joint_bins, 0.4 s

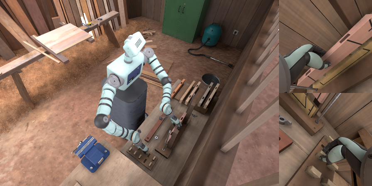R joints 73 80 -108 104 26 -34 106, 491 -372 44, 0 0 -100, 100 -1 0, 6, tips 13 30 105, 18 49 106, 3 49 105. L joints 70 4 -55 67 38 -97 101, 597 -83 140, 15 3 -99, -99 -6 -16, 18, tips 11 -34 104, 18 -63 105, 3 -64 106. Torso joints 216. Base. Camera 710 -736 1286, -38 51 -77, 80 60 0

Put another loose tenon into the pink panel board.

128 128 128 128 128 128 128 0 128 130 127 127 128 127 129 128 128 127 127 129 126 127 125 132 8 128 128 128 128 128 128 128 128 128 128 128 128 128
